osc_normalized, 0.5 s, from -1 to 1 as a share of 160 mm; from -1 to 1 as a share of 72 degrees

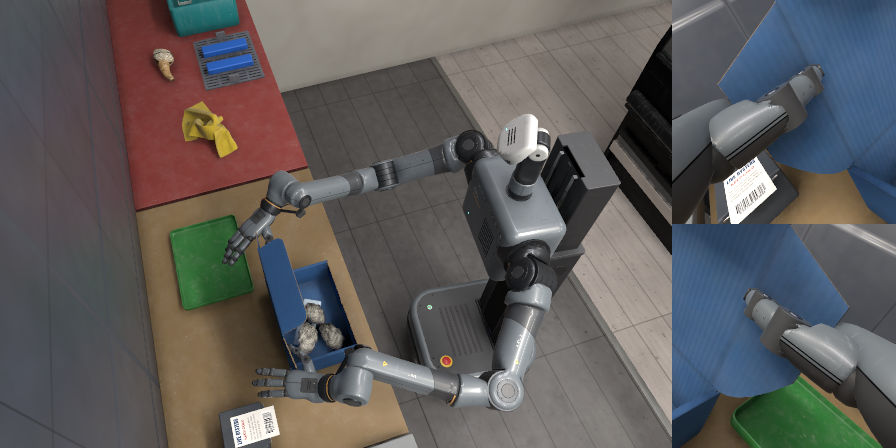R 777 -79 956, 20 31 -93, 83 45 32, 50, tips 95 75 65, 33 140 100, 6 142 111, -19 117 116. L 722 327 956, 27 -23 -93, -92 21 -32, 49, tips 95 -75 65, 33 -140 100, 6 -142 111, -20 -125 113. Base. Camera 666 786 2343, -9 -55 -83, -98 18 -2

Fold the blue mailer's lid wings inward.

[-0.170, 0.018, -0.004, 0.006, 0.006, -0.247, 0.05, -0.042, 0.027, 0.004, 0.000, 0.000, 0.000, 0.000, 0.000, 0.000, 0.000, 0.000, 0.000, -0.159, -0.062, -0.003, -0.008, 0.003, 0.247, -0.01, -0.029, -0.007, -0.002, 0.000, 0.000, 0.000, 0.000, 0.000, 0.000, 0.000, 0.000, 0.000, 0.000, 0.000, 0.000]
